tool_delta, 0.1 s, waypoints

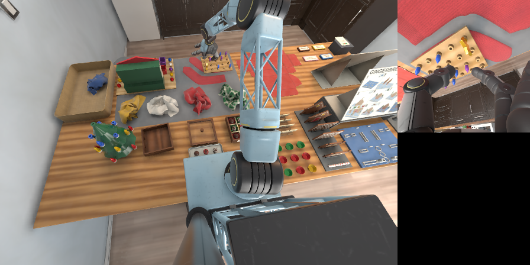R 79 740 989, 6 92 39, -90 -12 41, 32, tips 0 -29 176, 30 122 160, 0 26 178, -30 124 157. Base. Camera 1655, 0 90 43, 100 0 0

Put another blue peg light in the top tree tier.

R434486558498501497501t500500500i500503497m500500500r500499500 B500500500
